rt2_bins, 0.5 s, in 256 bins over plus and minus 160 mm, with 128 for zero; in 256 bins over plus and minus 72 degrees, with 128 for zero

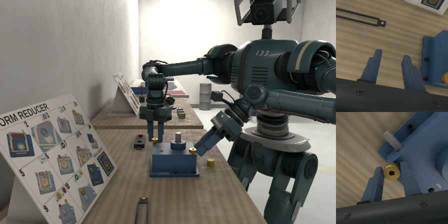R 450 -126 87, -1 0 -100, -49 87 0, 29. L 472 162 136, 61 -36 -70, -50 -86 0, 35. Base. Camera 958 761 392, -52 -83 -20, -85 53 1

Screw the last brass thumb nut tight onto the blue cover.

0 128 128 128 128 128 97 255 128 128 128 128 128 128 175 128 128 128
